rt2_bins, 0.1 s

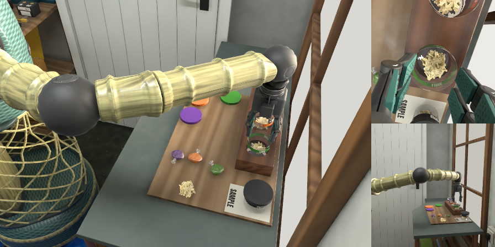R 772 -677 945, 0 -1 -100, 73 -68 1, 55. Camera 301 -1176 1631, 29 64 -71, 91 -41 1

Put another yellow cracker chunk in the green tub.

0 128 128 124 128 128 151 222
